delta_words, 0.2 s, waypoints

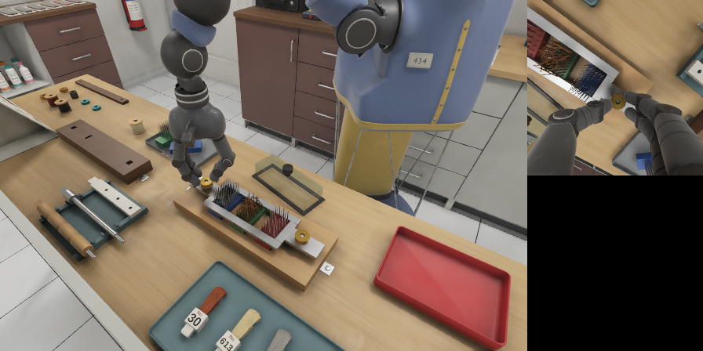R -134 428 496, 0 100 0, -100 0 9, 20, tips 0 -16 176, 15 24 183, -15 28 183. Base. Camera 512, -1 66 75, 100 1 0

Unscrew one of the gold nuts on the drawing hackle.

R near 3 cw 24 close 9t500499500i500493496m500487495 B500500500
